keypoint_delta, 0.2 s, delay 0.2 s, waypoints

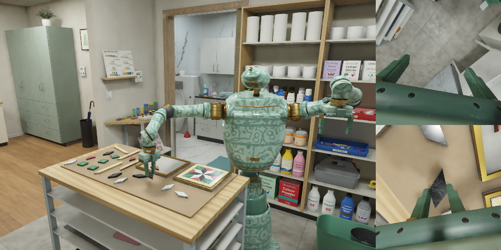R -202 601 1274, -1 100 -1, 68 1 73, 33. L 672 337 1148, 0 100 0, 100 0 -7, 110. Base. Camera 1555, 0 26 97, 100 0 0

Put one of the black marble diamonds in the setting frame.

R524499609499501521505500481 L501500500499500501499499501 B500500500
